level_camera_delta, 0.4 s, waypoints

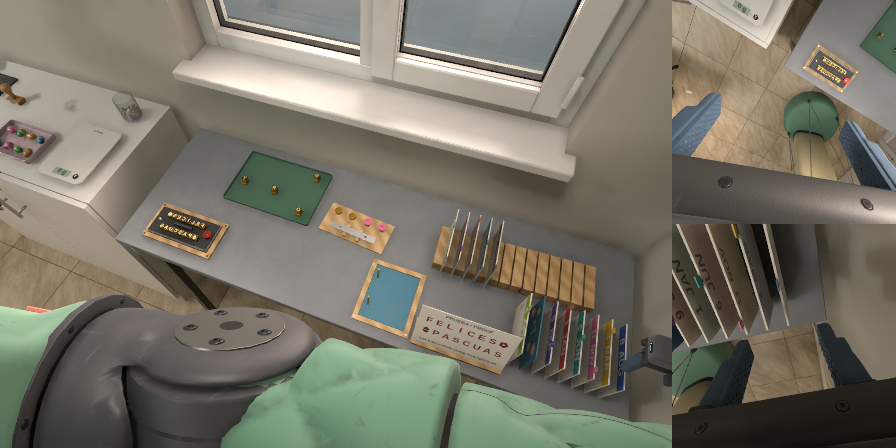R 557 824 158, 0 100 1, 93 0 -37, 60. L -713 367 683, 0 100 0, 100 0 -7, 110. Base. Camera 1783, -4 85 52, 100 4 0

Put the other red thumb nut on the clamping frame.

R472526489522500491459 L499500500500500500500 B500500500
